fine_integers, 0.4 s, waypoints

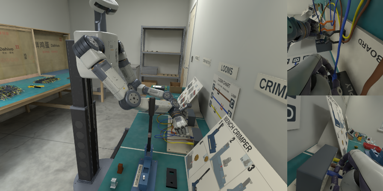R 626 -169 842, 45 -31 -84, -1 -94 34, 0, tips 17 36 106, 18 56 108, 7 45 63, -10 43 55, -22 42 51. L 640 67 846, 80 0 -60, 0 100 0, 0, tips 20 -37 106, 18 -59 108, 7 -46 63, -10 -43 56, -22 -42 51. Base. Camera 476 -954 1333, -15 94 -31, 99 16 4
62619,-16915,84216,27203,1033,6505,0,1709,3587,10607,1845,5636,10817,670,4495,6288,-1031,4304,5539,-2214,4219,5089,64036,6696,84585,42,22138,-21,45,1962,-3672,10566,1824,-5875,10779,663,-4559,6270,-990,-4336,5589,-2174,-4205,5096,0,0,0

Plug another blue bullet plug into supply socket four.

63460,-16750,84216,27206,1077,6519,0,2207,5535,9447,2347,3714,9372,671,4493,6297,-1072,4277,5550,-2164,4172,5183,64822,6949,84485,-23,22142,-8,44,1970,-5727,9138,2274,-3879,9562,665,-4557,6279,-994,-4291,5607,-2204,-4197,5130,0,0,0
